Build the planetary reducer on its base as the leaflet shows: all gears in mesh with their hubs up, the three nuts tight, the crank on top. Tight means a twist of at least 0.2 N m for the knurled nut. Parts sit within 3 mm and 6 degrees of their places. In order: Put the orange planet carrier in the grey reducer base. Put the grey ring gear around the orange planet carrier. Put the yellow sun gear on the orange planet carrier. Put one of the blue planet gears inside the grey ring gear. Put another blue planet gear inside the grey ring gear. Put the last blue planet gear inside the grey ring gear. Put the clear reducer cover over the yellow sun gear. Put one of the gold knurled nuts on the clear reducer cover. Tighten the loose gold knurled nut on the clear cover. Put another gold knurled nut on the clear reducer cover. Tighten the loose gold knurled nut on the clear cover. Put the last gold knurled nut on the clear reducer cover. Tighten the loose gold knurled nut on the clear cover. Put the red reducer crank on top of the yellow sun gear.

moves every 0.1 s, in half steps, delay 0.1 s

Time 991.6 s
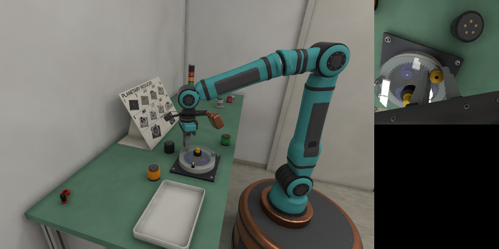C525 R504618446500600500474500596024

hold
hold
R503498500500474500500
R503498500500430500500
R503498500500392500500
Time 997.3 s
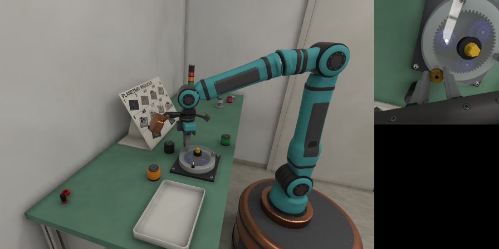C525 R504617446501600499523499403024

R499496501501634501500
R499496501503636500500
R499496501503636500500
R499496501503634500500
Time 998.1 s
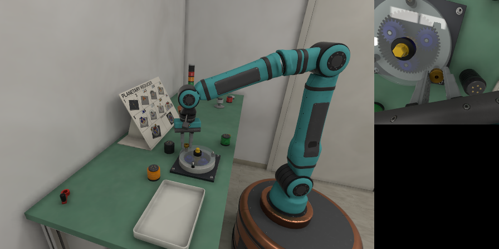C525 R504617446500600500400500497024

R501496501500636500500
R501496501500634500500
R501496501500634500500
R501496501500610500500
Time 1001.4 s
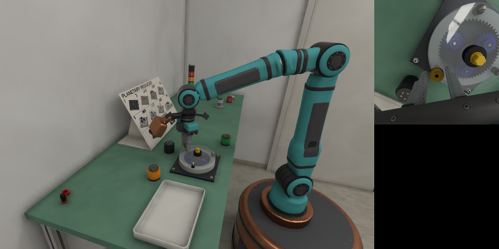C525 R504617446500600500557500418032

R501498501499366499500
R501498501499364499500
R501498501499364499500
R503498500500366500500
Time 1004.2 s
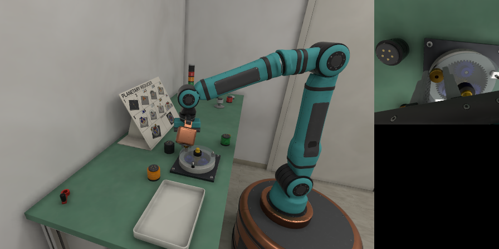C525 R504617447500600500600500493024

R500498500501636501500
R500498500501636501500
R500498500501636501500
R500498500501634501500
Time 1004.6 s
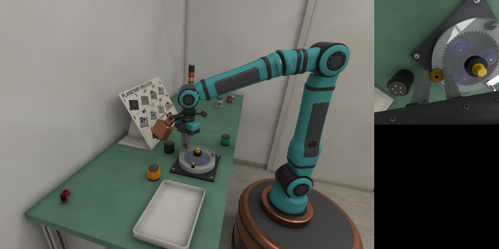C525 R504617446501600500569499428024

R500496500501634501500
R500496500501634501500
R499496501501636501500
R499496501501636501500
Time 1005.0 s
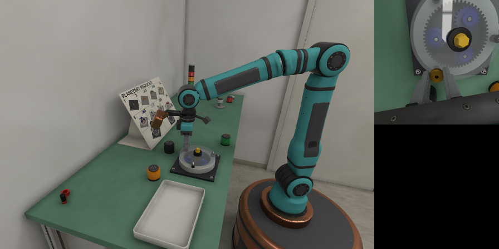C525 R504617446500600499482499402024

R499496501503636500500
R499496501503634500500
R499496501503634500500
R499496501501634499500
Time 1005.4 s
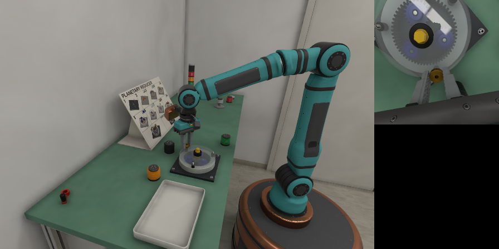C525 R504617446500600499421500439024

R500496503501636499500
R500496503501636499500
R500496503501634499500
R500496503501634499500
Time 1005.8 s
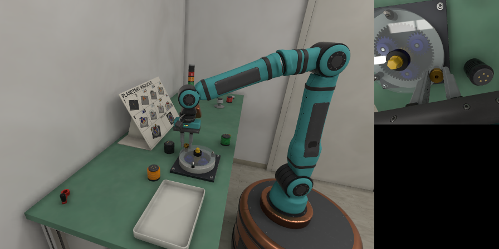C525 R504617446500600499404500528024

R501496501501634499500
R501496501500636500500
R501496501500610500500
R501496501500566500500
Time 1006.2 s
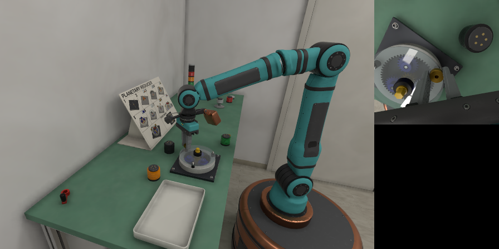C525 R504617446500600500456500590024

hold
hold
hold
hold
R501496501500500500510
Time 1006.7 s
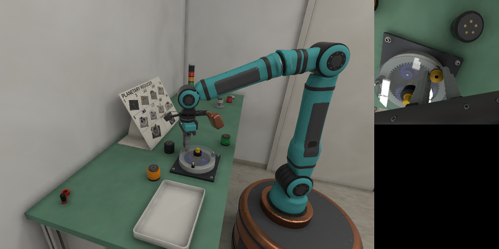C525 R504617446500600500474500596024

R501496501500500500508
hold
hold
R503498500500474500500
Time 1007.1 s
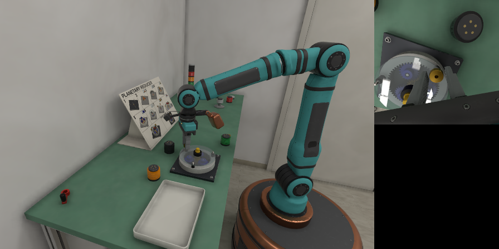C525 R504617446500600500474500596032

R503498500500430500500
R503498500500392500500
R501498501500372500500
R501498501500366500500
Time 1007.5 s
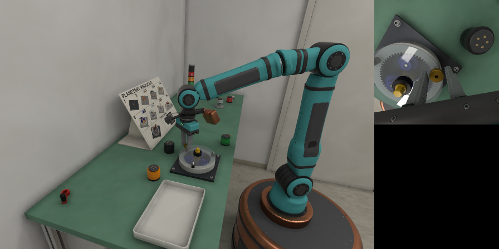C525 R504617446500600500435500576032

R501496501499364501500
R503496500499364501500
R503496500500364503500
R503498500501366501500
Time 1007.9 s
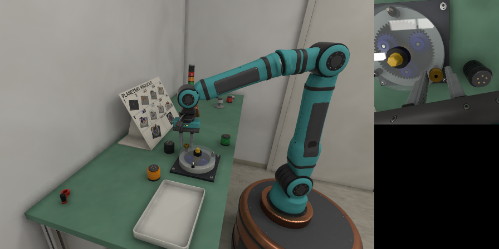C525 R504617446501600499400501502032

R501498501501366501500
R501498501500366500500
R501498501499364501500
R503498500499364501500
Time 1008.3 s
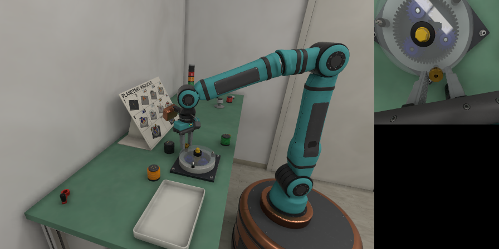C525 R504617446501600500431501427032

R503496500499366501500
R503496500499366501500
R501498501499366501500
R503498503499366501500
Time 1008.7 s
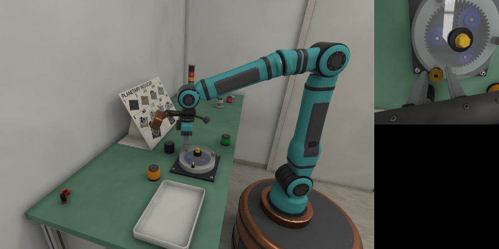C525 R504617446500600500508500400032

R503498503500366500500
R501498501500364500500
R503498500499364499500
R501498501499364499500
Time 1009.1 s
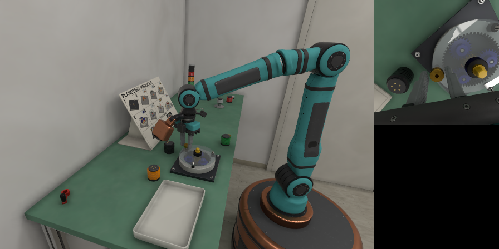C525 R504617446500600500579501439032

R501496501499366499500
R501496501500366500500
R503498500500366500500
R503498500500366500500
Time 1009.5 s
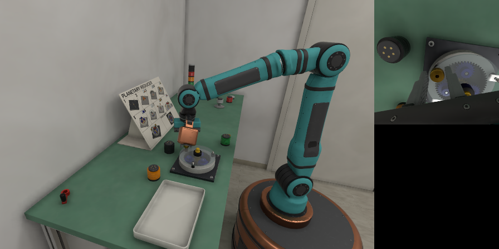C525 R504617446500600500598500518032

R503498500500364500500
R501498501500364500500
R501498501500364500500
R501498501501390499500
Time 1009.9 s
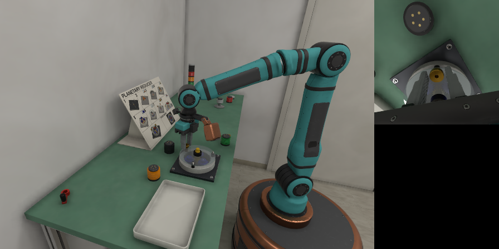C525 R504617446499600500552501585032

R503498500501436499500
hold
hold
R501496501500500500500
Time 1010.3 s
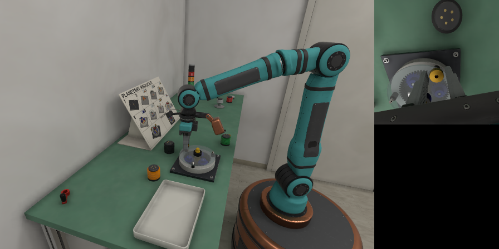C525 R504617446500600500516500599032

hold
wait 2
R501498499500500500468
hold
hold
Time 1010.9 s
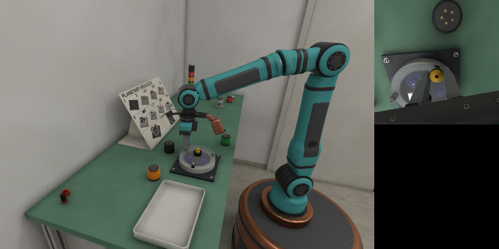C525 R504617446500600500516500599024

hold
R501498501500524500500
R501498501500566500500
R501498501500604500500
R501498501500624500500
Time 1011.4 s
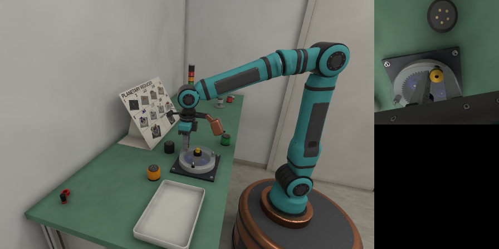C525 R504617446500600500530500595024

R503498500500630500500
R503498500500630500500
R501498499500630500500
R501498499500630500500
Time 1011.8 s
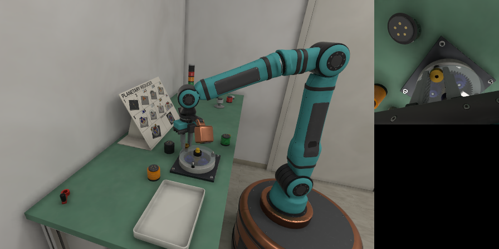C525 R504617446500600500589500546024

R500498500500630500500
R500498500500628500500
R500498500500628500500
R500498500501630501500
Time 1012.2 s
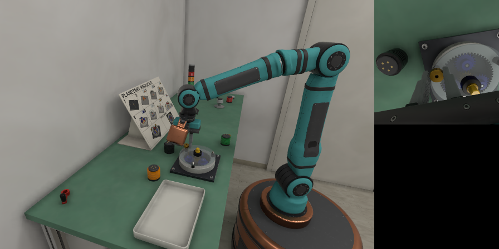C525 R504617447500600500598500478024

R500498500501630501500
R500498500501630501500
R500498500501630501500
R500498500501630501500
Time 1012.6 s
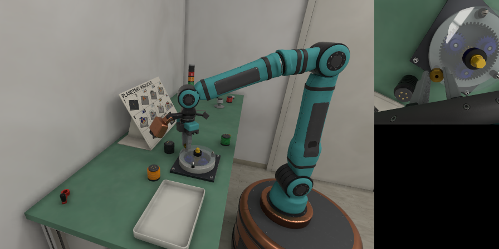C525 R504617446501600500543499410024

R500496500501630501500
R499496501501630501500
R499496501501630501500
R499496501503630500500
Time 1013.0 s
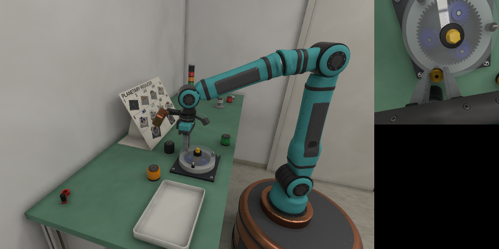C525 R504617446500600499465499406024

R499496501503630500500
R499496501501628499500
R499496501501628499500
R500496503501630499500
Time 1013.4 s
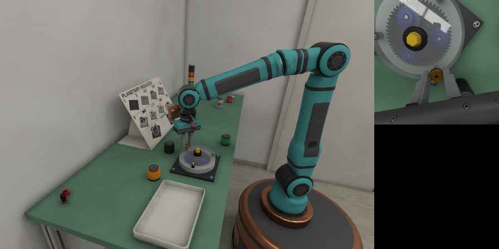C525 R504617446500600499408500460024

R500496503501630499500
R500496503501630499500
R501496501501630499500
R501496501500632500500
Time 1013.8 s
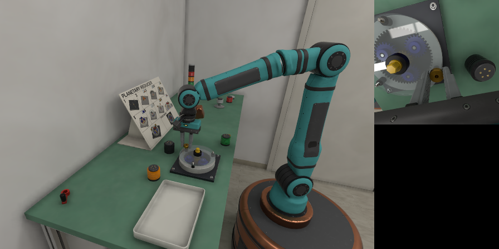C525 R504617446500600500408500538024

R500496500500616500500
R501496501500590500500
R501496501500562500500
R501498501500540500500
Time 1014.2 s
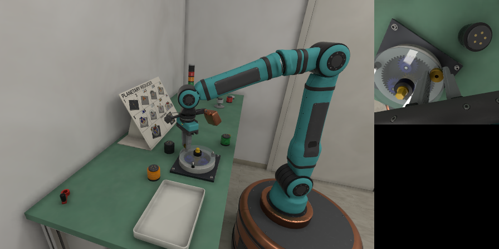C525 R504617446500600500450500586024

R501498501500524500500
R501498501500514500500
hold
hold
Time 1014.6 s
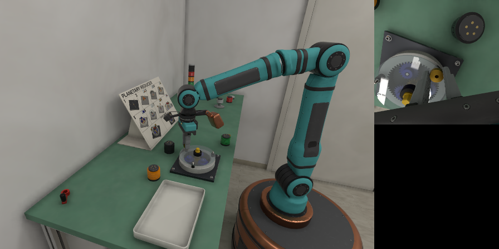C525 R504617446500600500471500596024

hold
R501498501500504500510
R501498501500502500509
hold
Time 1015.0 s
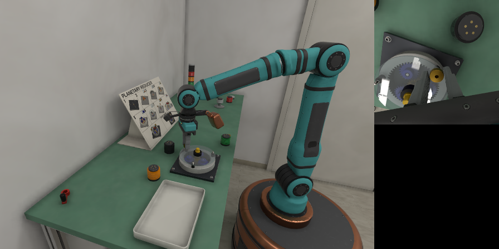C525 R504617446500600500473500596028

hold
R503496500
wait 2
R503470503
R507446507499498501500
R533438526499488501500
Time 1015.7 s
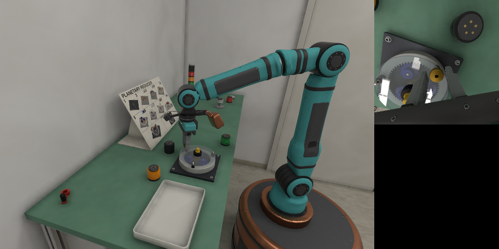C525 R504616446501600500473500596033

R560454550500474500500
R584478571500462500500
R597496583500456500511
R602506587500454500500
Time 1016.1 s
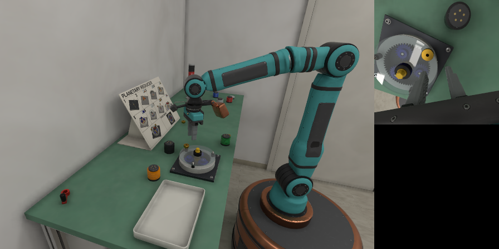C525 R512608454500600500461500592033

R603510589501454501500
R603512589503454500500
R603514589503454500500
R603514589501452499500
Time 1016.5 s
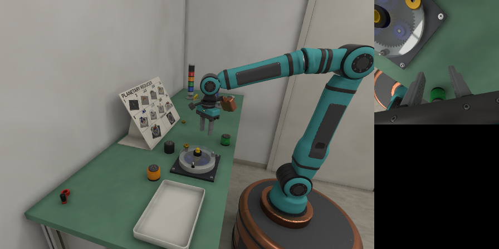C525 R529610469499600499436500577044

R603512589501452499500
R603512589503454500500
R602514587503454500500
R594520581503458500500
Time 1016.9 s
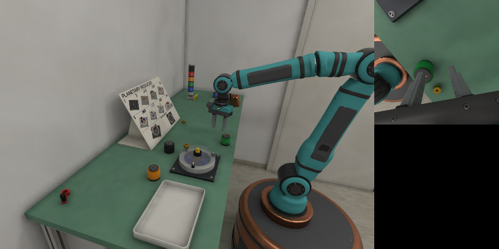C525 R547612485500600499417501555044

R585530570503462500500
R557546548503474500500
R533556526
R512552511
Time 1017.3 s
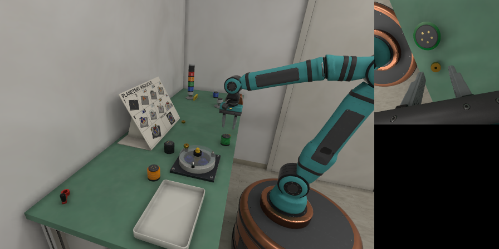C525 R561616497499600499407500536044

R506538502
R503520500
hold
hold
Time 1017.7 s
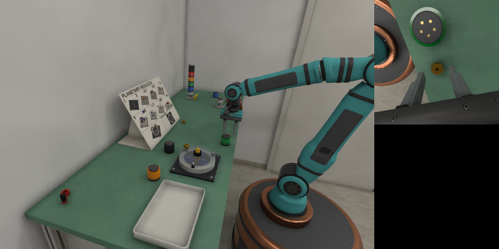C525 R563625499500600499406500533044

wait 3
R501500499
R500500497
hold
hold
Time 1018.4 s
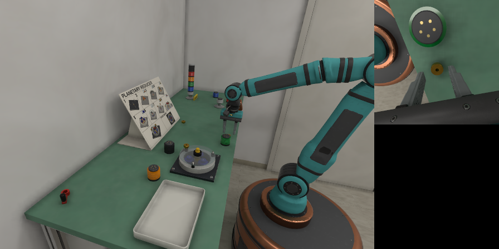C525 R563626499500600500406500533044

hold
R500514500
R500526500
R500532500
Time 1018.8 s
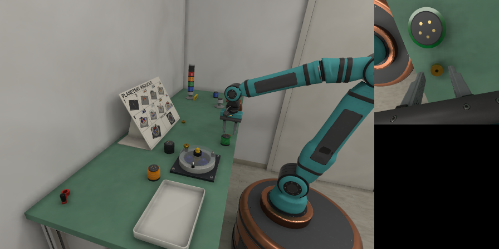C525 R563627499500600500406500533044

R501526499
hold
R501506499
hold
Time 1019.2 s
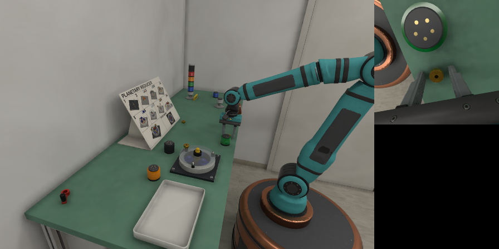C525 R562631499500600500406500533044

R503500500500500500487
hold
hold
hold
R500498500500500500469
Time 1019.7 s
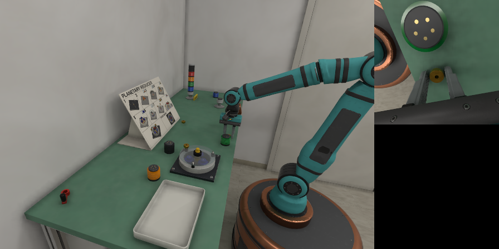C525 R563632499500600500406500533031

hold
hold
hold
R501494499
R501478499
